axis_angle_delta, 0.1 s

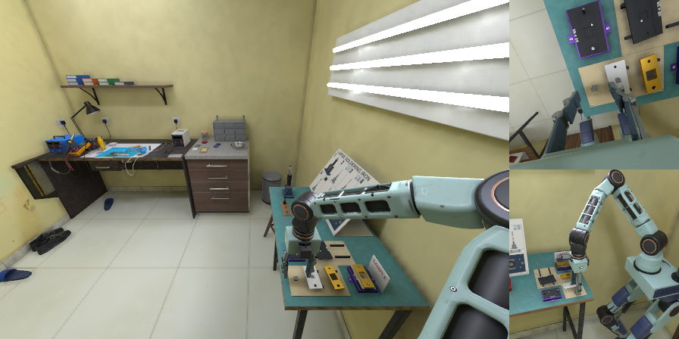R 422 -11 851, 0 -1 -100, 1 -100 1, 67. Base. Camera 12 135 1453, 89 0 -45, 0 -100 0

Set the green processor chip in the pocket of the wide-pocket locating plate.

position: 0.0 0.0 -0.5; rotation: 0.00 0.00 -1.00 0.5; gripper: 2.7
base: 0.0 0.0 0.0
